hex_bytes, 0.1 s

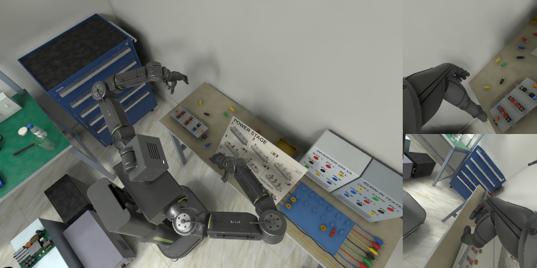R 6 1114 406, -4 100 7, -76 -8 65, 9, tips 14 24 90, 14 55 92, 6 37 62, -9 34 55, -18 33 50. L -173 898 760, 0 100 0, -76 0 -64, 81, tips 13 10 103, 18 -89 104, 3 -90 105, -11 -90 102, -24 -88 86. Base. Camera 1211, -6 88 47, 100 7 0

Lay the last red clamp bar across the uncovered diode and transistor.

800800800800800800E2A80080080080080080080080080080080080080080080080080080080080080000080080080080080080080080080080080080080080080082066D819
